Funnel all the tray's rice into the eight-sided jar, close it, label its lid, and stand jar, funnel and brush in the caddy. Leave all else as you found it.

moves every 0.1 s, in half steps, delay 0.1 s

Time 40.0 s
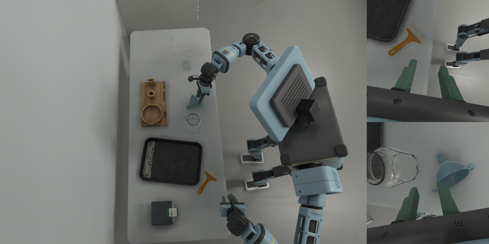C570 R527860418478590463481533592034e601816485 L561842276498583556600502501040e628808205

R510512518497510493500
R505506508
hold
hold
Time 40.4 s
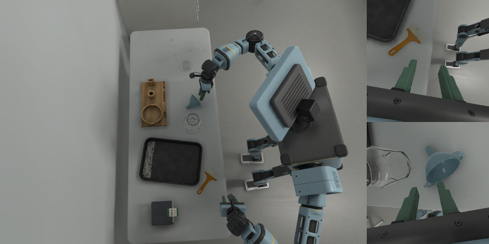C570 R529863421480590462488536592034e603815486 L561842276498583556600502501040e628808205

hold
R498502499495502497500
R495506497491504495500
R491512495486508489500
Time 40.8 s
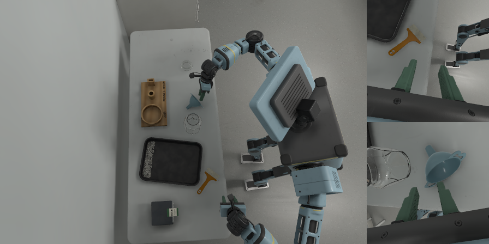C570 R528863420481589459490540591034e603816486 L561842276498583556600502501040e628808205

R487516495479510485500
R485520494475512483500
R485522491474514482500
R487528487478512487500
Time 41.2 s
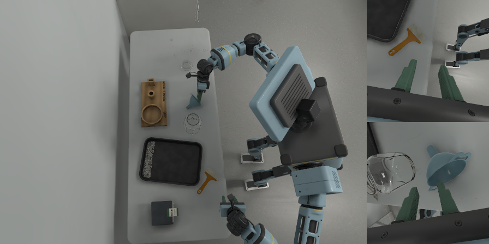C570 R525868419488582445504556583034e601821484 L561842276498583556600502501040e628808205

R488532481483508490500
R491530480491504495500
R494524483497502498500
R499514490
